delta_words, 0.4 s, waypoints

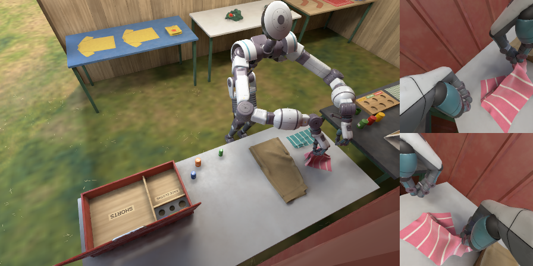R 823 1226 808, 0 100 -1, 55 -1 -83, 0, tips 20 49 153, 30 60 154, 4 61 154. L 1006 1226 883, 1 100 0, -18 0 98, 0, tips 20 -53 152, 31 -65 155, 5 -63 154. Base. Camera 1369, 0 78 62, 100 0 0

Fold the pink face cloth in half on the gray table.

R left 12 up 12 away 31 tipaway 0 open 1t506535484i499478489m502490494 L left 12 up 11 away 30 tipaway 0t500499500i500502499m501500500 B500500500
